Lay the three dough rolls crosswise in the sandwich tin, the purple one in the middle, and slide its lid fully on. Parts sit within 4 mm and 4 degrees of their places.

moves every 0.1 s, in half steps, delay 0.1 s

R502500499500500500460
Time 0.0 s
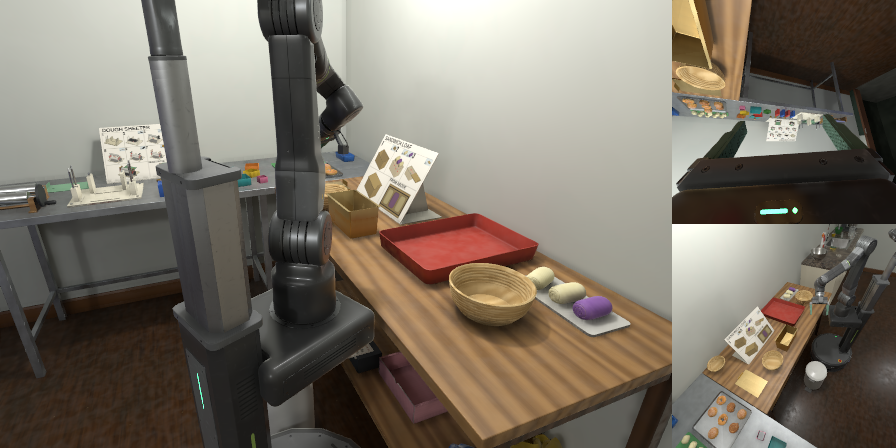C523 R473569555445565552433503425110e481481448

R515500505502500493500
R539500514504500483500
R559500523506502474500
R573502527508502467500
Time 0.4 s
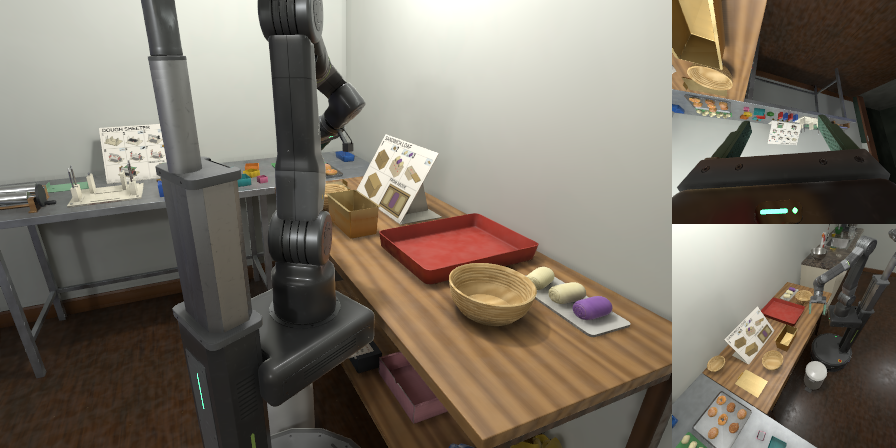C523 R479569557450568554434511426085e481481449

R579500527510500462500
R582500525510500462500
R586498521508502464500
R588498517507502462500
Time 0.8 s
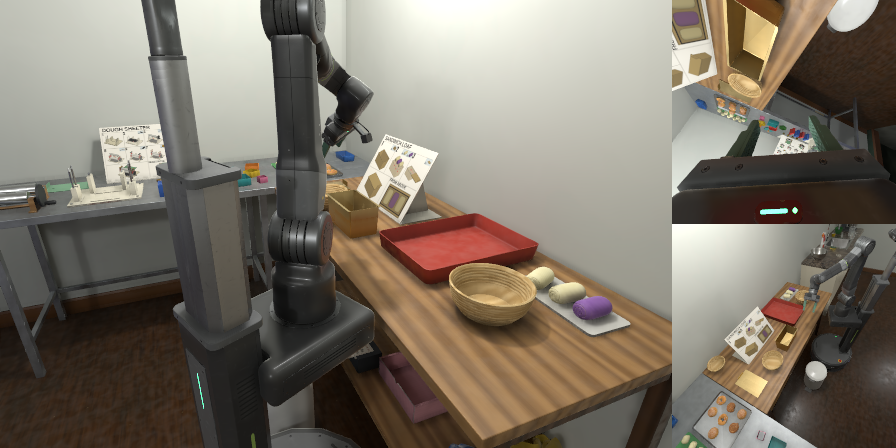C523 R496569563470575559440533427070e482482451

R587500512506502461500
R589500505506502461500
R592498500504502462500
R594498493502502462500
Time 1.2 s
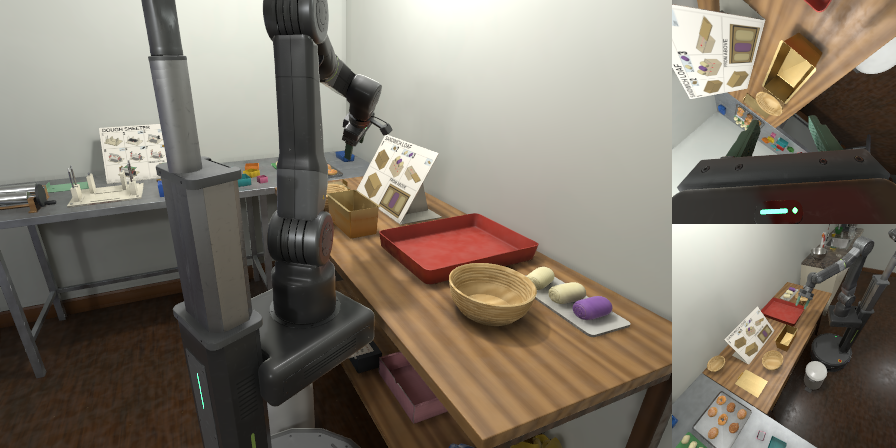C523 R515569565492578562451551429070e482482454

R595498487500500460500
R595498482500500460500
R597496478499502462500
R597496472496502461500
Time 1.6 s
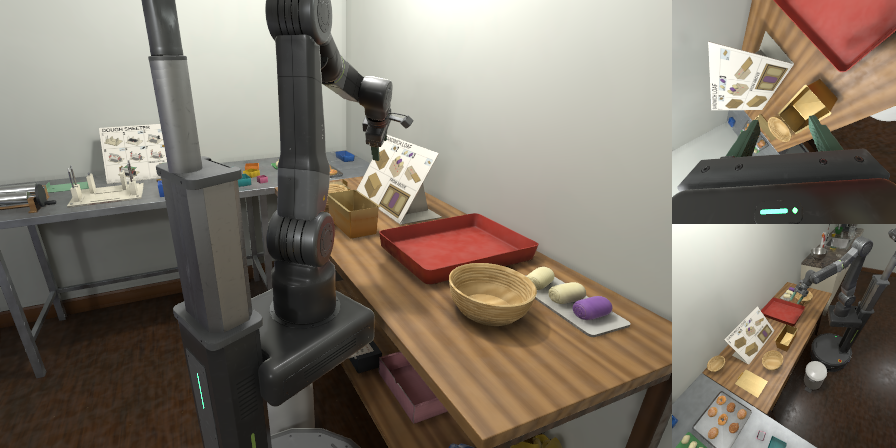C523 R536569562514577562468563429070e484482455

R598496466495500460500
R598496461493500461500
R600496454492500462500
R603498451490500464500
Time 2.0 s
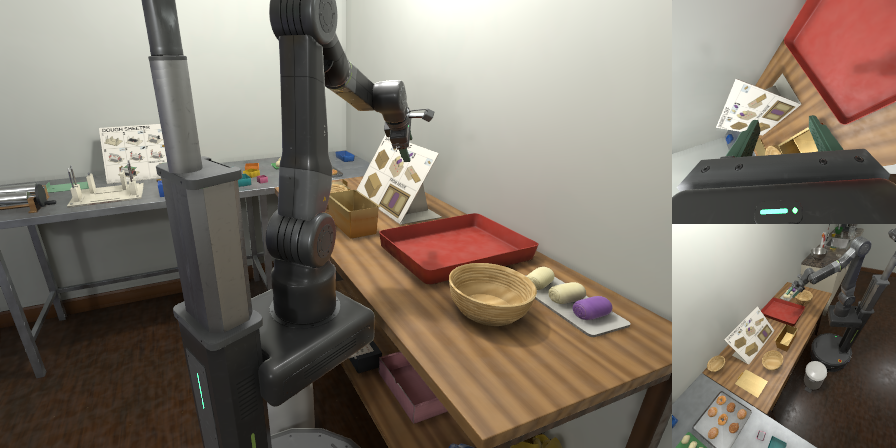C523 R557568555536573559487566426070e485482456

R605498447487500466500
R602498444482498470500
R601500443482498473500
R600504438480496477500
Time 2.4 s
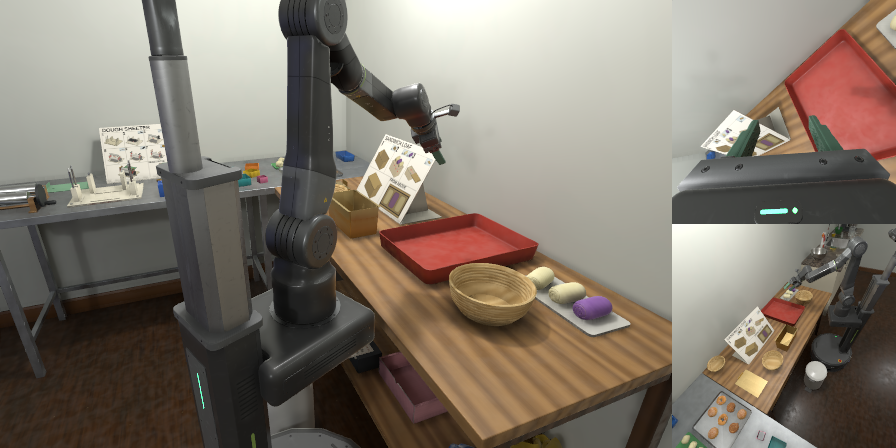C523 R579568544551568552503559419070e490483459

R597512435479496481500
R593520433479496484500
R587530433477494485500
R583538431477492491500
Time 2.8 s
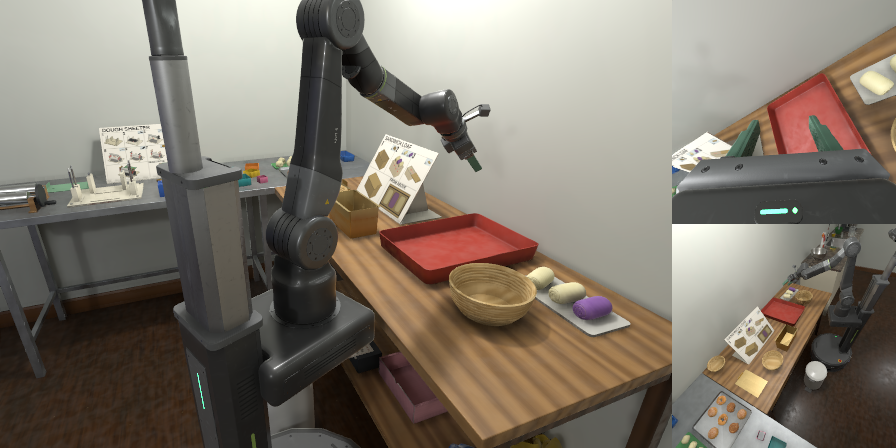C523 R600571531558569544514545412070e497484462

R578544431476492497500
R575548431476492500500
R569552430477490507500
R566554430478488514500
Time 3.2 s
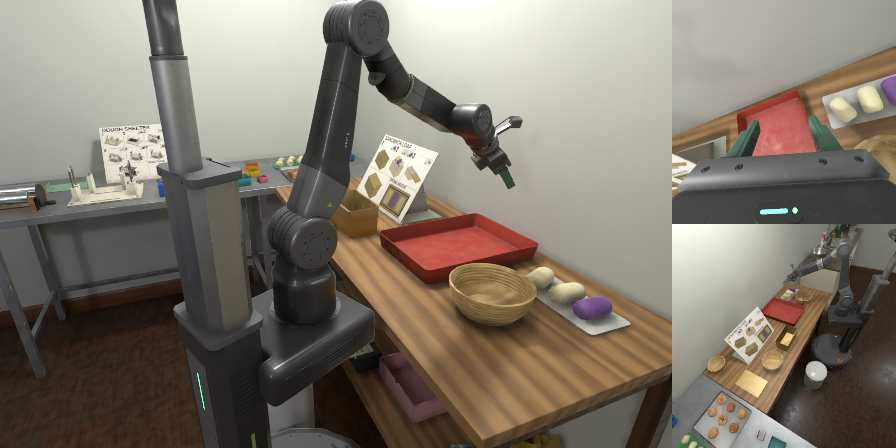C523 R617582516556575535521528406070e509487466

R562556431477486520500
R556556433477484525500
R550554436479484528500
R544554438484486530500
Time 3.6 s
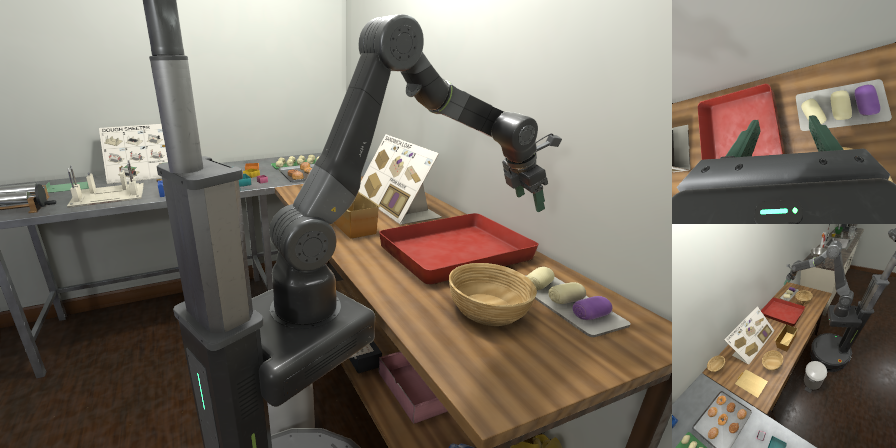C523 R631594501539588527528517406070e527494468

R541554441485486531500
R540552442488486532500
R543556439489486530500
R546560437491488529500
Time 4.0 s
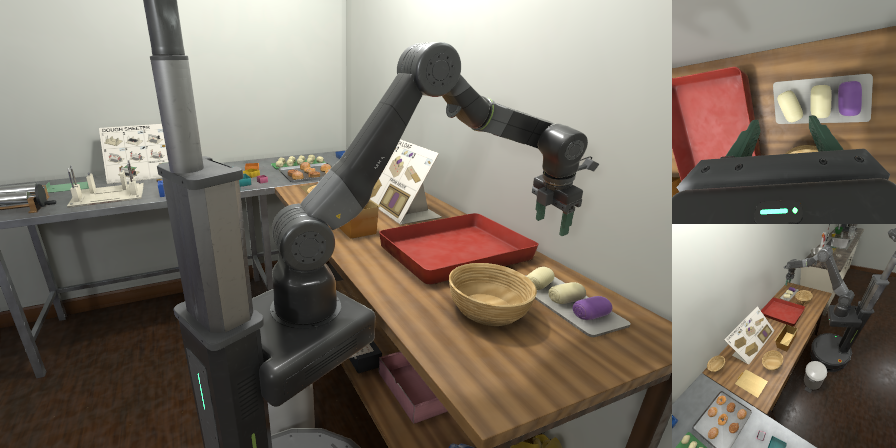C523 R640606488514597521535515407070e546506467

R544560438494490524500
R540554445496492517500
R532544457496494511500
R522532468497496508500
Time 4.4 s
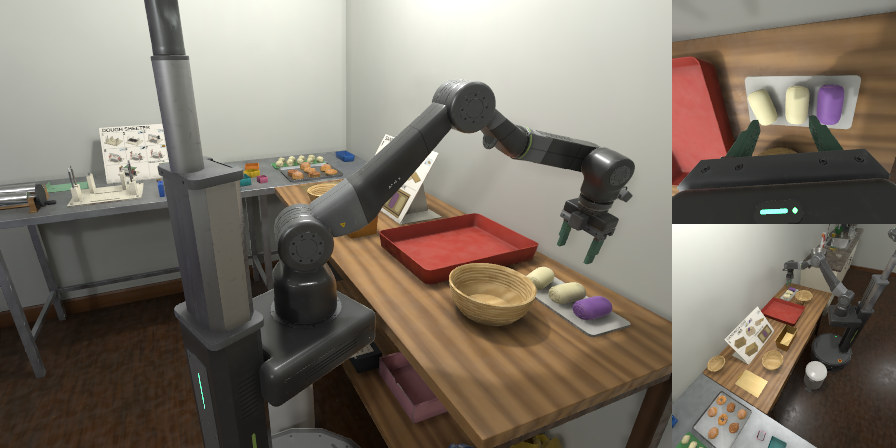C523 R650619475496599517539517410070e564524464

R514520480
R505508490501500502500
hold
hold
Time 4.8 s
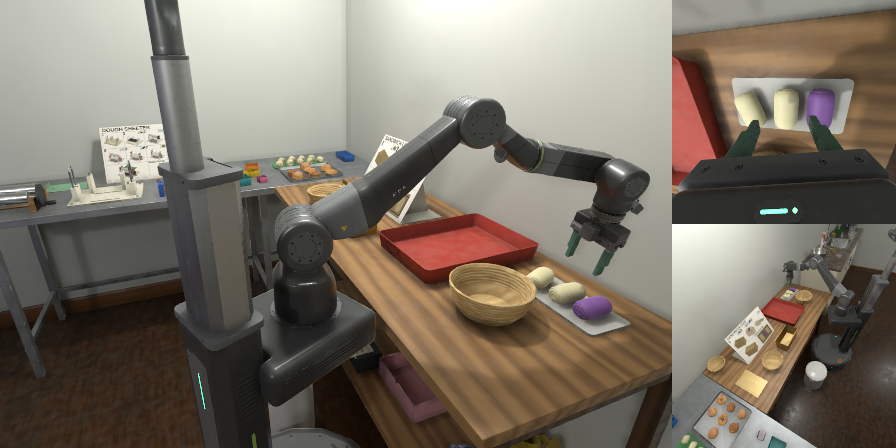C523 R653623472493598516540518410070e570532462

hold
hold
hold
R496496501
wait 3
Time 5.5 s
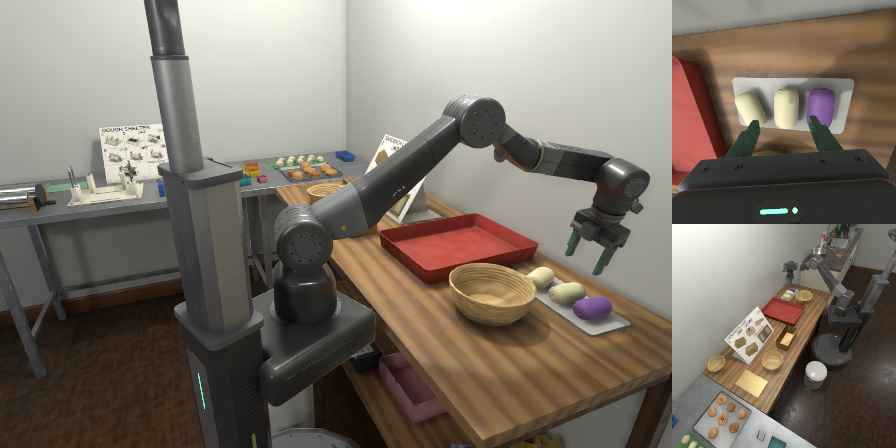C523 R653623472493598516540518410070e570531462

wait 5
R490522501500506500491
R484548500500512500500
R481566503500514500500
R481568503499514498500
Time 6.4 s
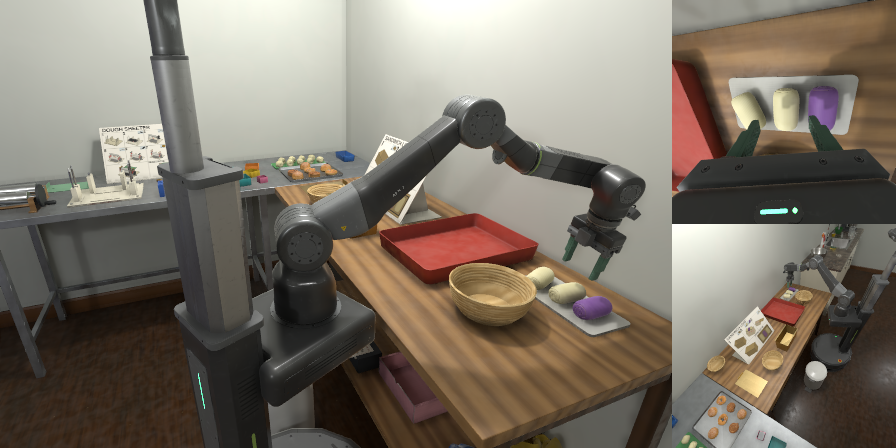C523 R652628472493598517536518408061e570532462

R485562505499510498500
R491552508500504500500
R494540508
R495528507
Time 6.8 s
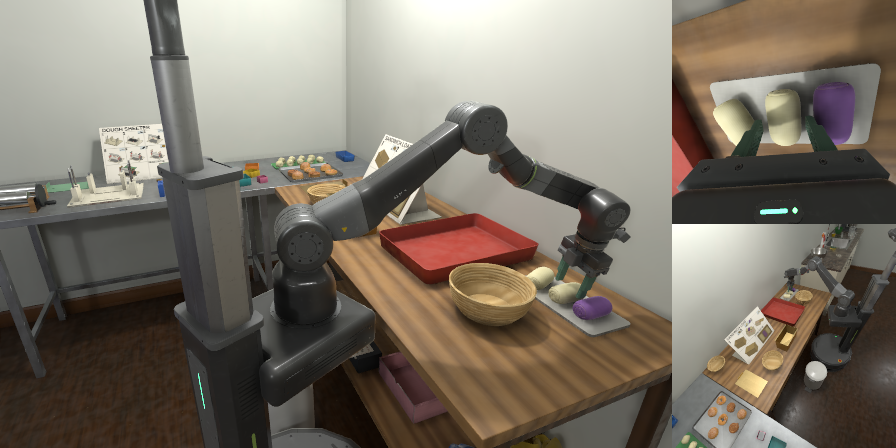C523 R649642473495598517529518406061e572536464

R497514503
hold
hold
hold
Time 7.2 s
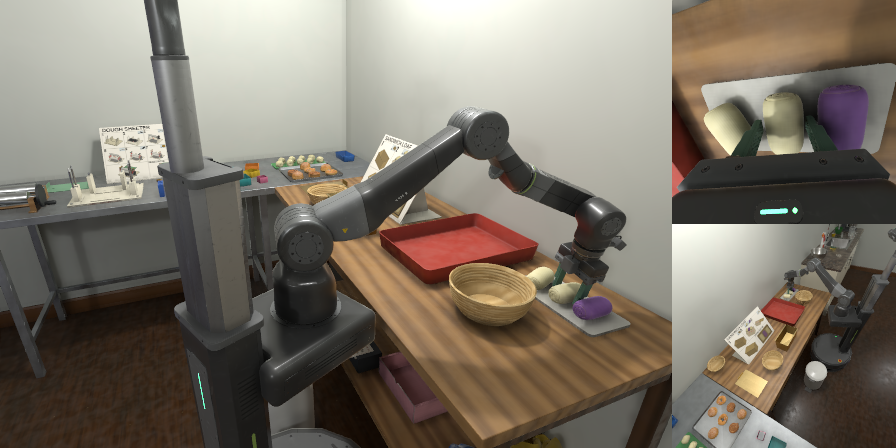C523 R649647474495598517529518406061e574538464

R497498500500500500483
hold
hold
hold
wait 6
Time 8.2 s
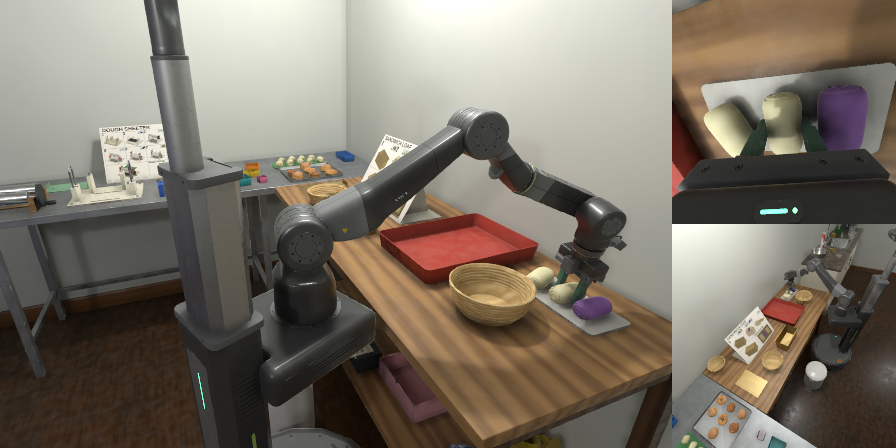C523 R649647474495598517529518406045e574538464

R497484500
R497464500
R497444500
R497432500
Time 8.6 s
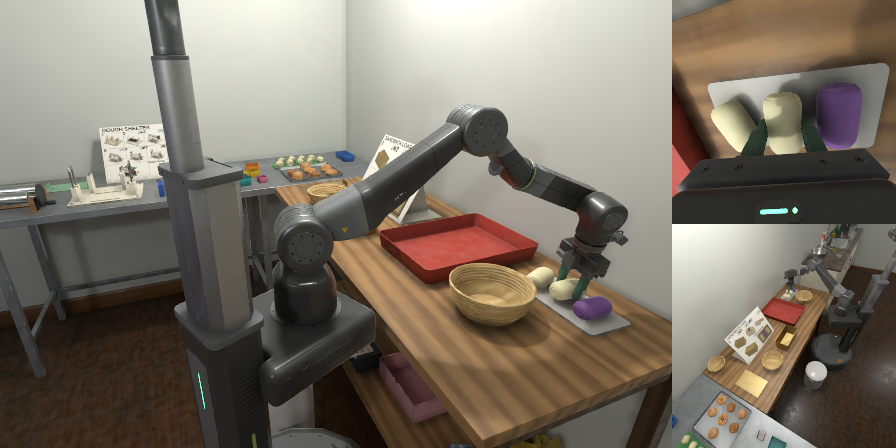C523 R649642473494598517529518406045e573536464

R497436500
R497450500
R498468501
hold
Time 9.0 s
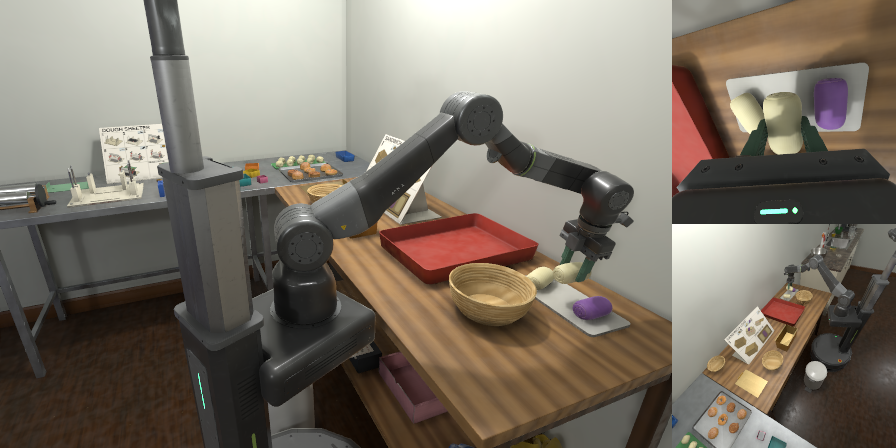C523 R649630473495598517529518406045e569530463

hold
hold
hold
R482476518501500492500
R464454538502500480500
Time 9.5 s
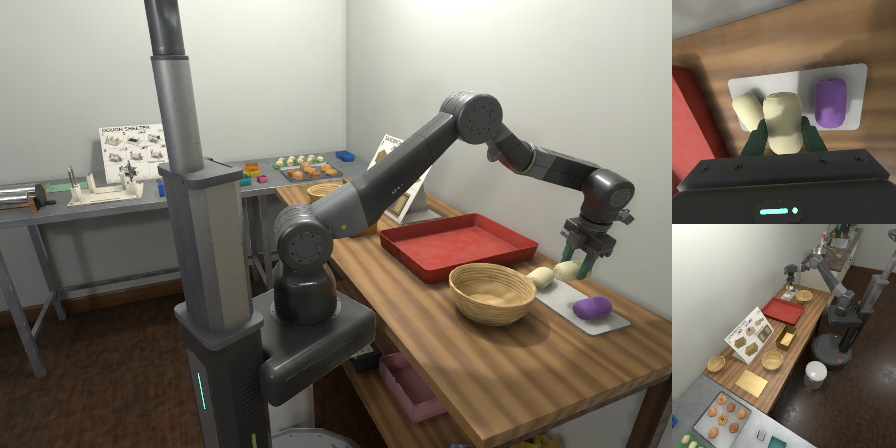C523 R649629474494598517529518406045e569530463

R451434553502502475500
R446430557502502472500
R446428560504502470500
R444426561504502470500
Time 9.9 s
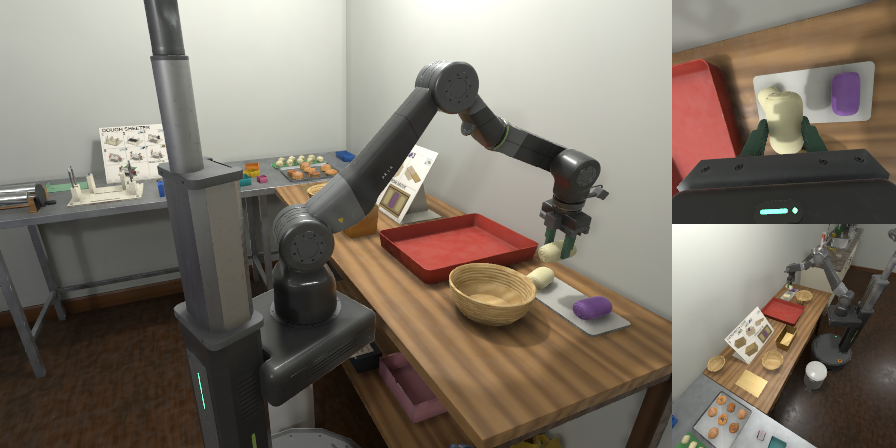C523 R640618484512598518531514406045e553512467

R444426561505500472500
R446426562508500472500
R446426562511500472500
R443424562512500474500
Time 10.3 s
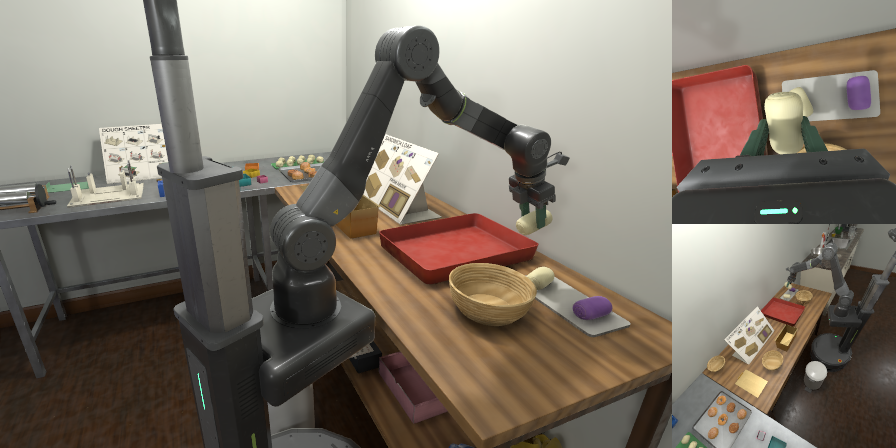C523 R629602498533592522533510406045e533498469

R443424562512500474500
R443424565513498475500
R443424565516498479500
R441426564516498481500
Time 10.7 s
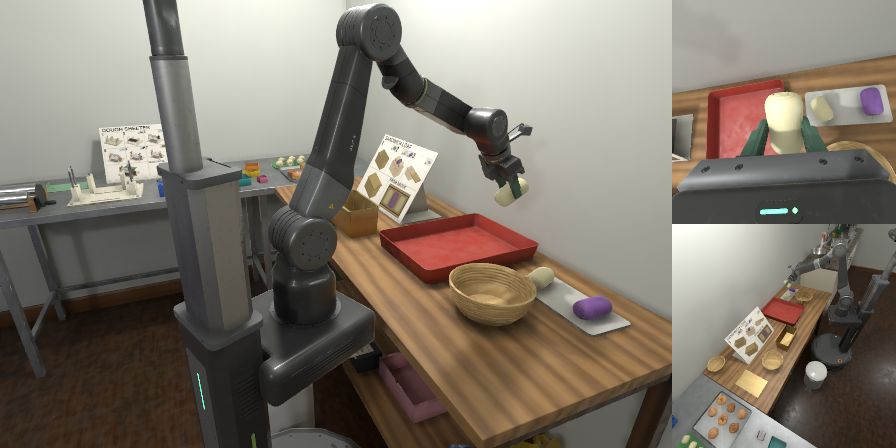C523 R617586512550581530535512407045e514489467

R438430563515496484500
R435436569518494487500
R429450574518494493500
R425466578516494500500
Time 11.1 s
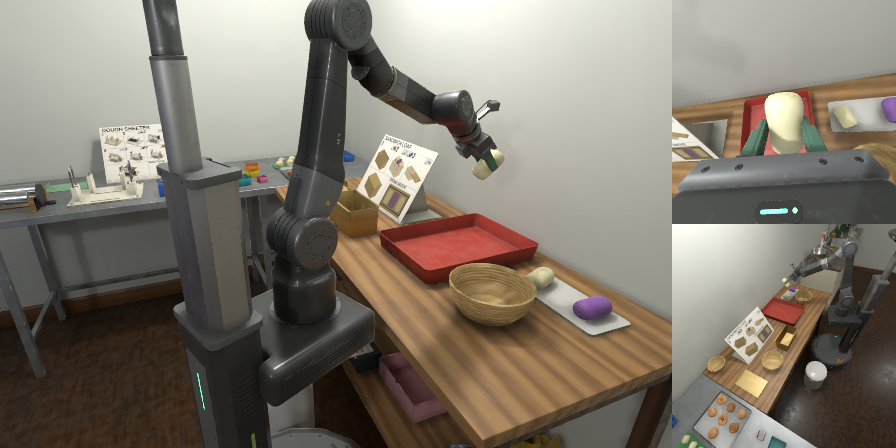C523 R603571526558571540539519410045e499484463

R423486579514492504500
R420504579511492509500
R419518577509492513500
R419526577507490515500
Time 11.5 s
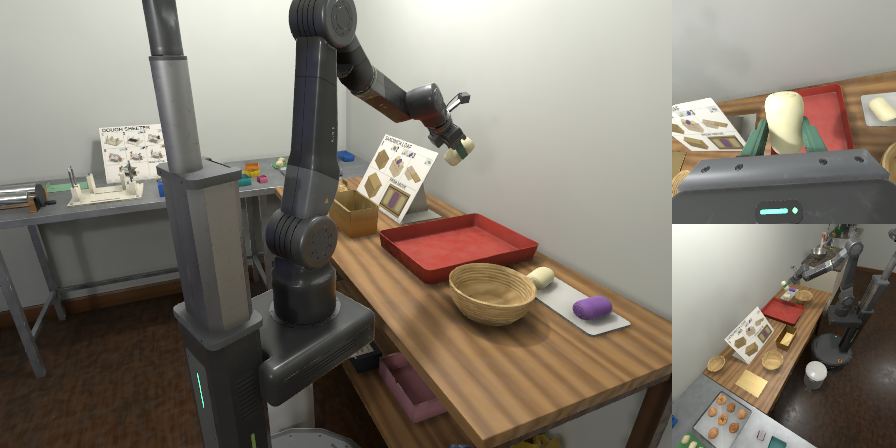C523 R587567544555568550543528414045e494483462

R420536576504490517500
R423542574501492520500
R422544572497492524500
R421546571492492525500
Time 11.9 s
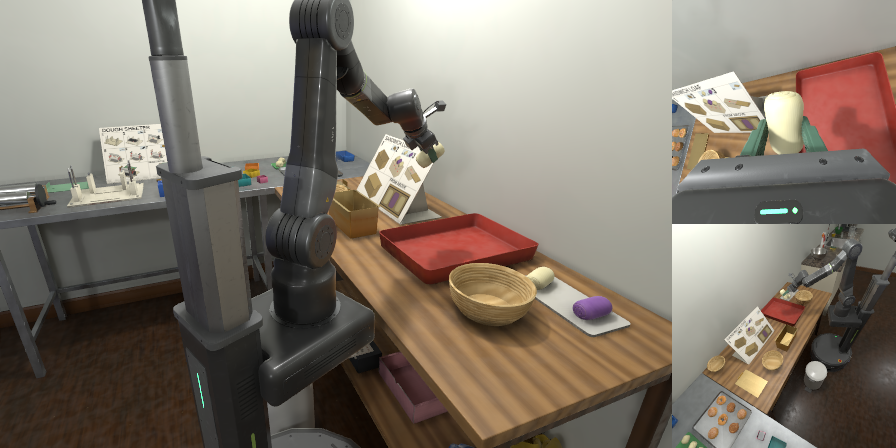C523 R570574561543572555544537418045e493485469

R421546571488492526500
R421546568484492527500
R421544565481494527500
R421544565480494525500
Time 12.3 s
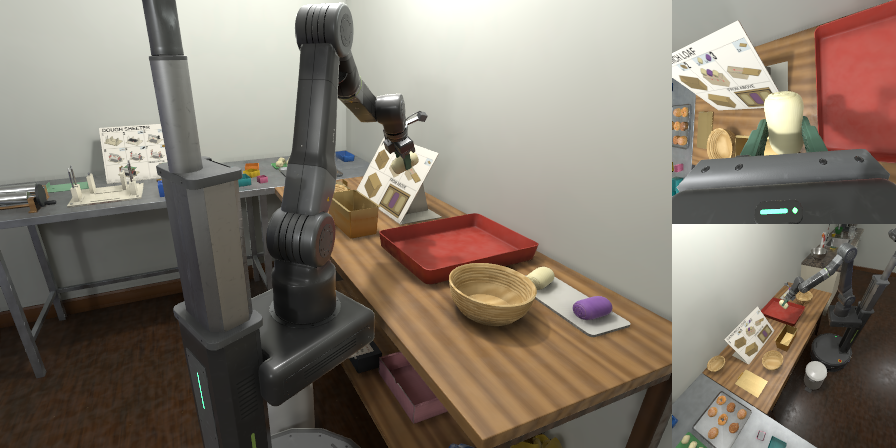C523 R553585576525583550541537417045e494488481

R421544565478494524500
R423544564477496522500
R424542565477496520500
R424540565479496515500
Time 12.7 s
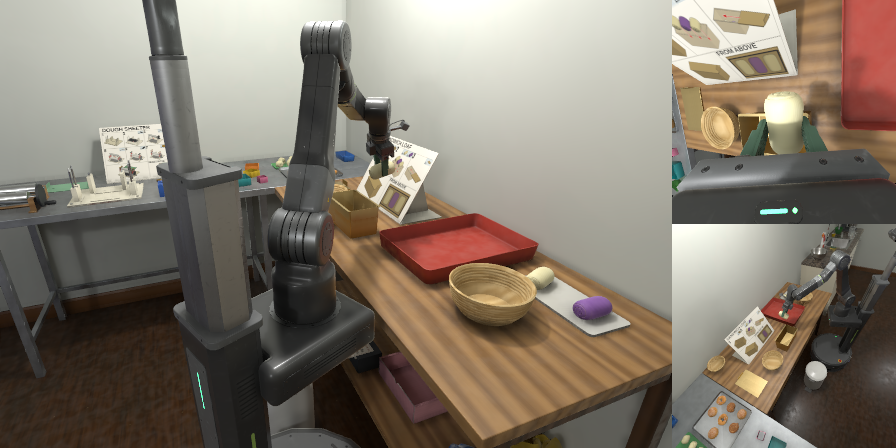C523 R536595591508593535537530412045e494496498

R426540564482498513500
R427540562486498512500
R434536559489498509500
R444530551492498507500
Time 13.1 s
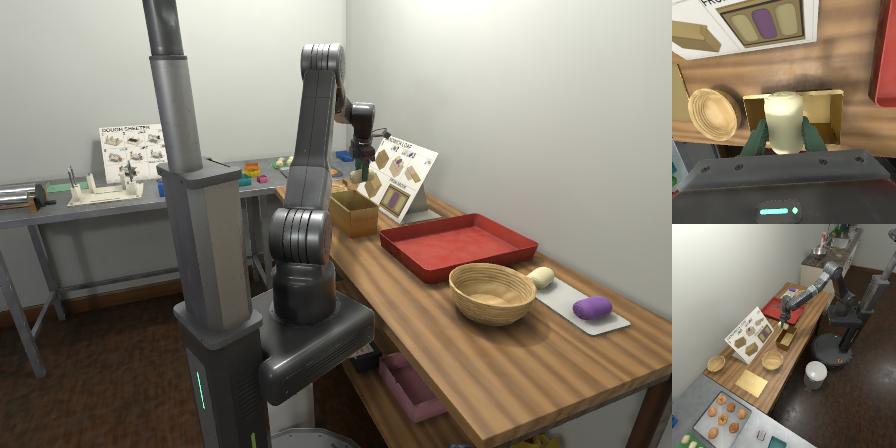C523 R519605606497598521537521409045e492507515

R457522539495498504500
R470514526497500503500
R482506513500500503500
R493500504
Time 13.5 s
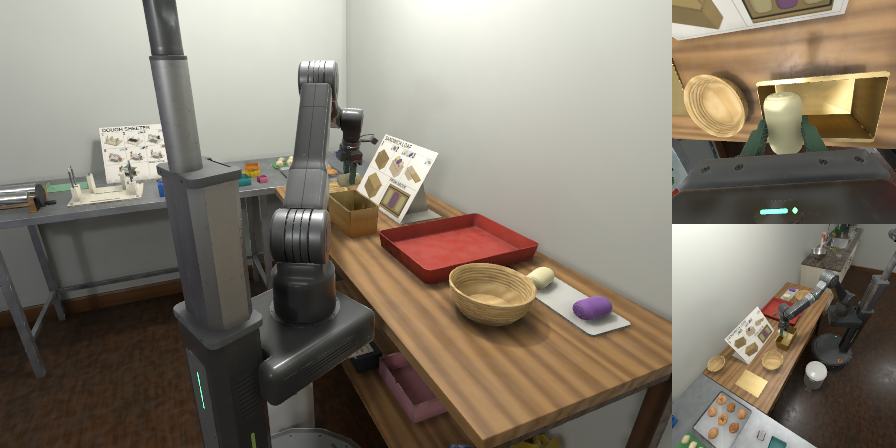C523 R509611616494599516537517409045e488516524

hold
hold
hold
hold
hold
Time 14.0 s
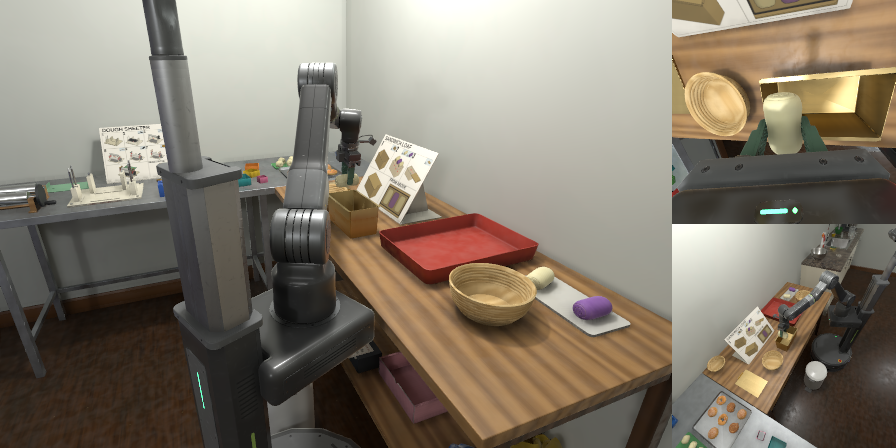C523 R508611617493598516537518409045e488516525

R503496495
hold
R503498495
hold
hold
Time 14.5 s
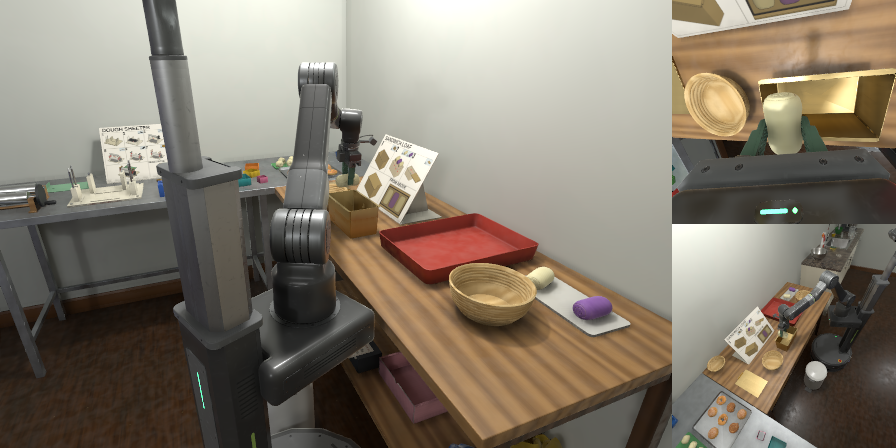C523 R509611616493598516537518409045e488516525

hold
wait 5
R492522497500498500500
R487550498500496500500
R490570501500496500500
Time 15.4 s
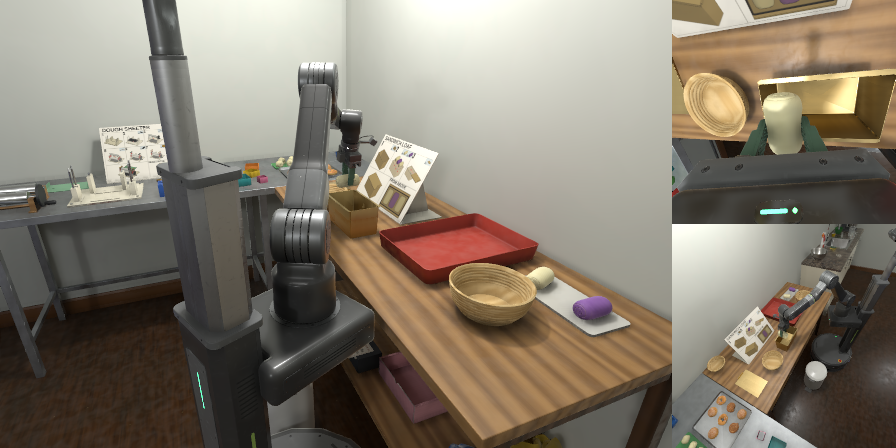C523 R508613616493598516537518409045e488517525

R496578501
R496580501
R497574503502500499500
R498564501
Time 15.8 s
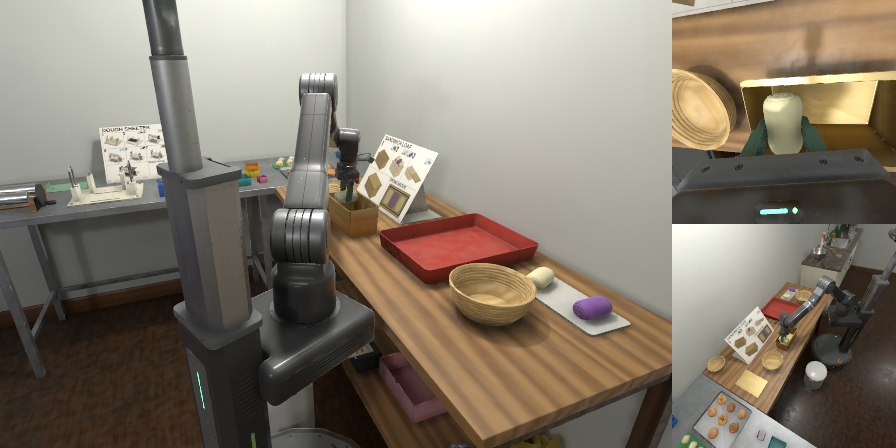C523 R507630617493598516539517409045e488524531

R497552500
R497536500
R499526498
R500520500
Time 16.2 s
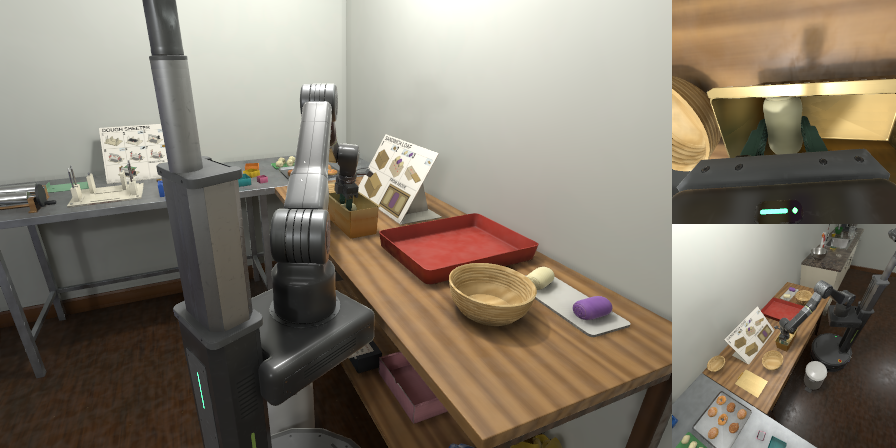C523 R506643618493598516539517410045e488530536

R500518500
R500510500
hold
hold
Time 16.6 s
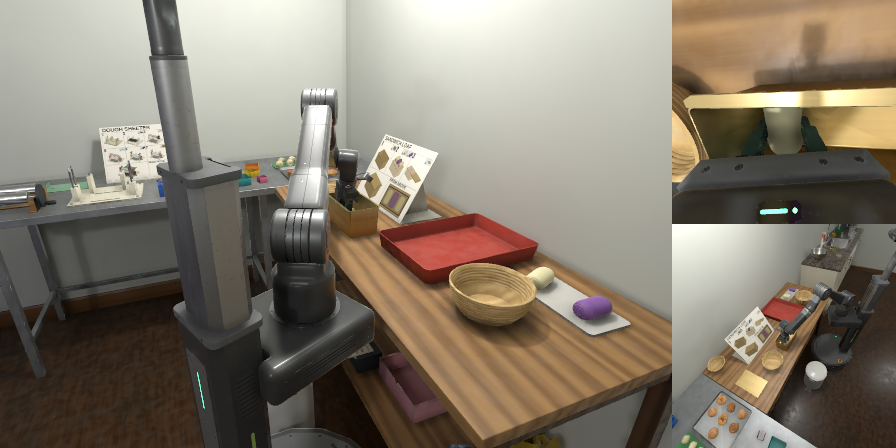C523 R506647618493598516539517410045e488533537

R500496497500500500511
hold
hold
hold
hold
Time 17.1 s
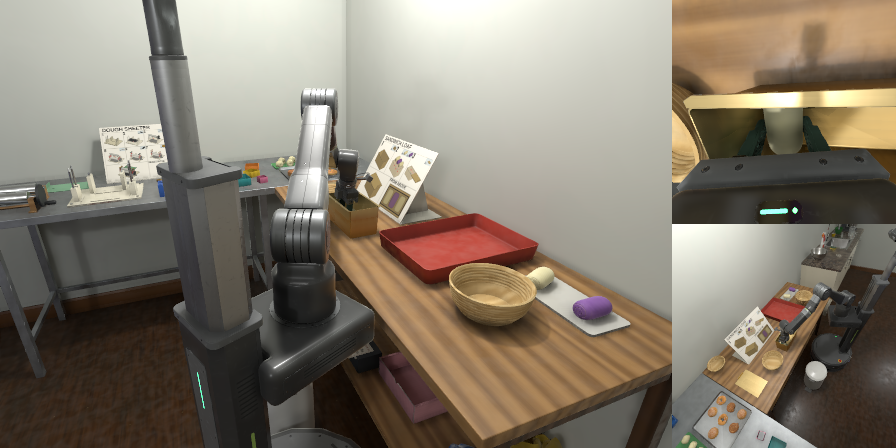C523 R506647618493598516539517410056e488533537

R499498498
R499494498
R500476494
R502452490
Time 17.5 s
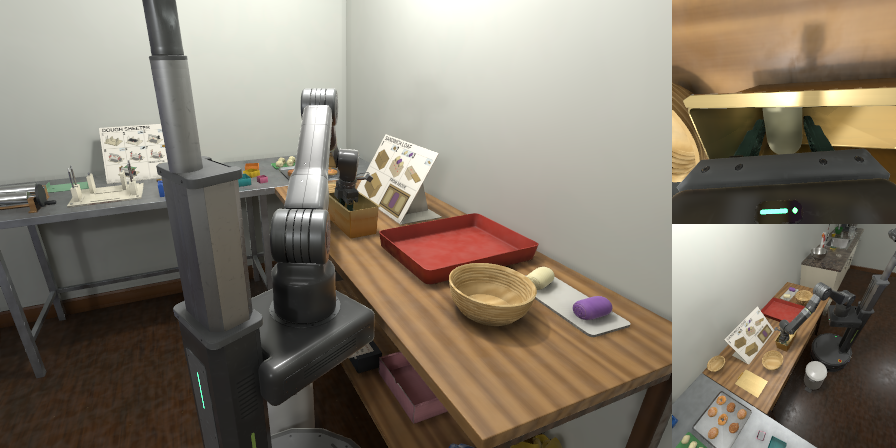C523 R506646618493599516539517409056e488533537

R504430489
R504418489
R504406489
R505398488
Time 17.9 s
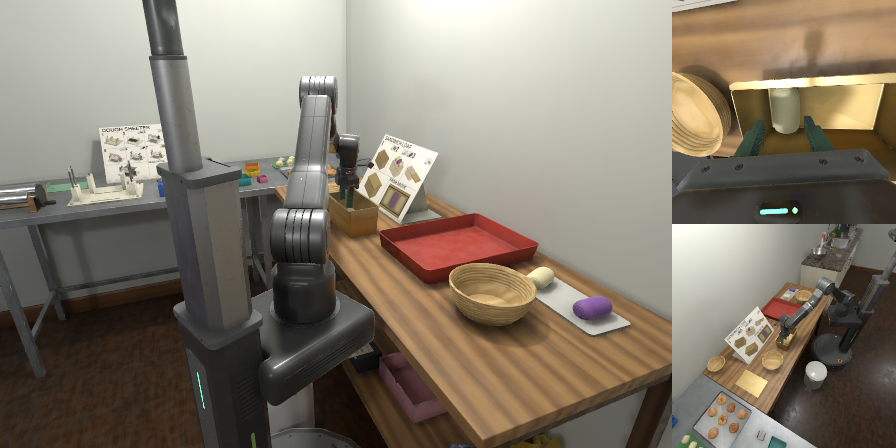C523 R507631616493598516539518410056e488525532

R510394484502500499500
R520400477506498495500
R541416465515498490500
R561430451521498485500
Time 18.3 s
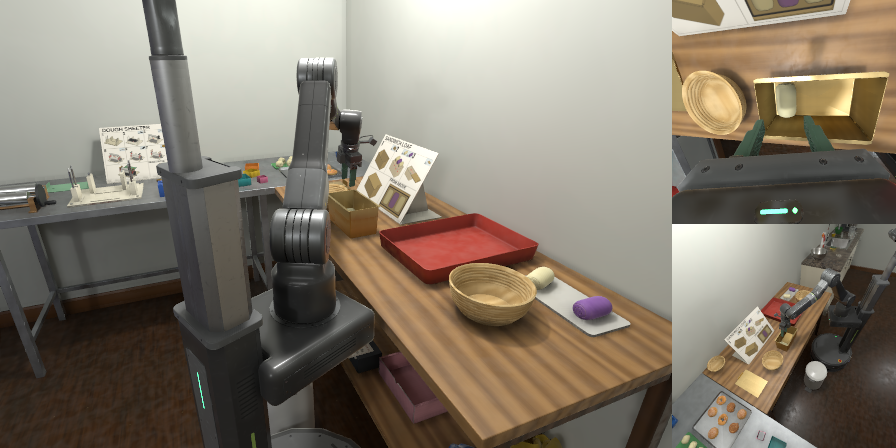C523 R510609613496598520540520411056e488513522

R570438443524496482500
R571440442526496481500
R571440442524498479500
R573440440524498479500
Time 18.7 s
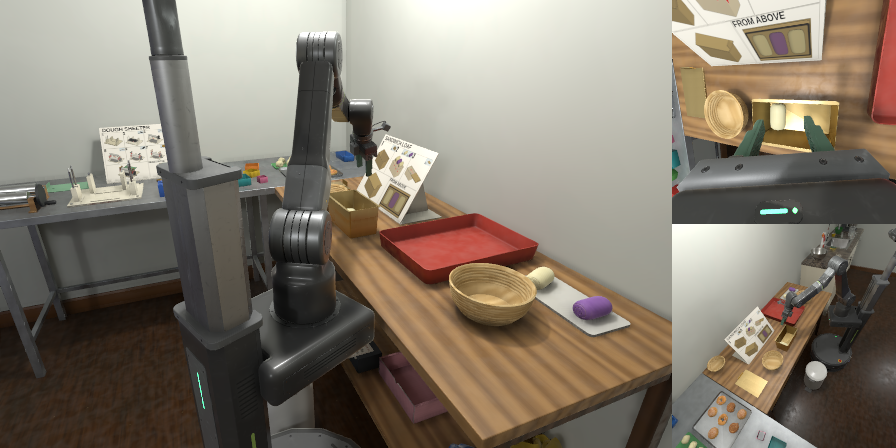C523 R526596601508592538546530416056e490499505

R573440440525498476500
R573440440523500475500
R571438442520500475500
R573438440518500474500
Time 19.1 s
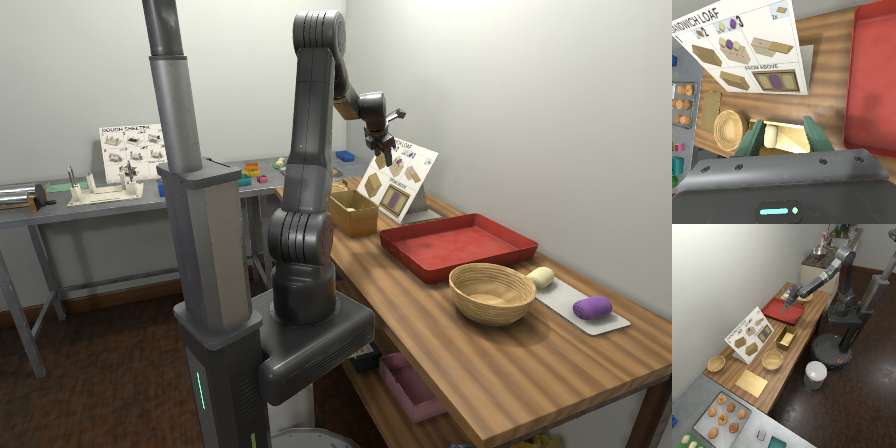C523 R542583588523581553552536423056e491490487

R573442438515500474500
R574446436512500474500
R577454434508502475500
R579466432502502477500
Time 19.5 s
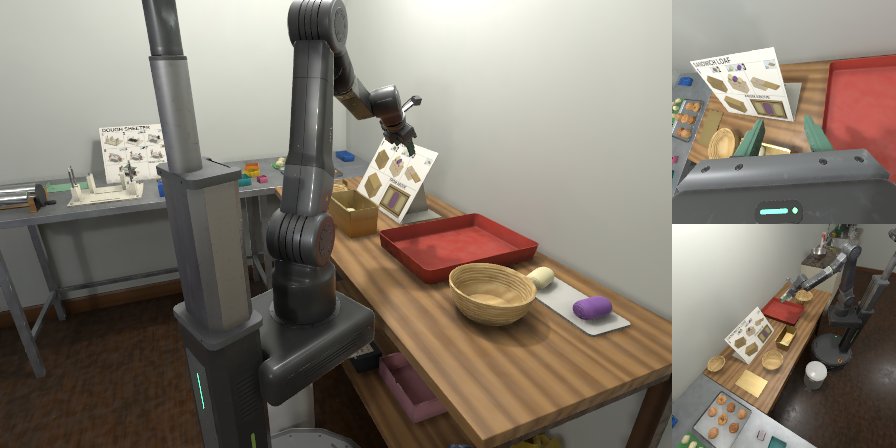C523 R558570575537570562560533427056e491486473

R581482428494502481500
R581498425489504484500
R579516427484504487500
R577532426481504490500
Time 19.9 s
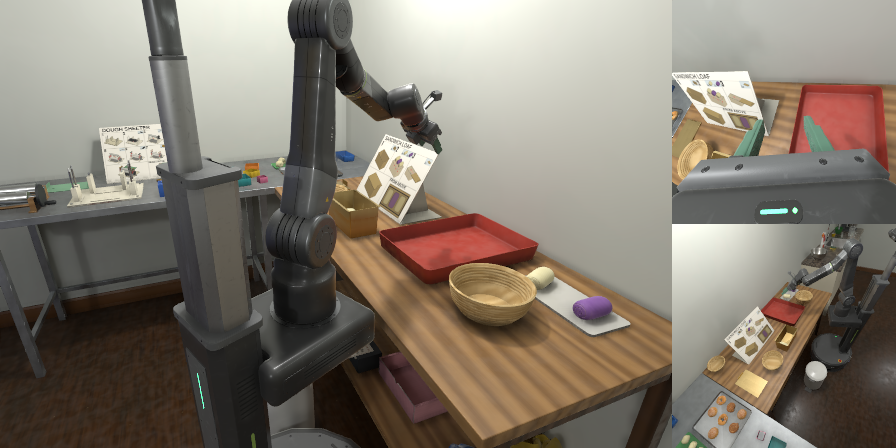C523 R575568559547567557562521424056e493484467

R574544429478502493500
R570554432476502497500
R566558433474504501500
R565560431473502505500
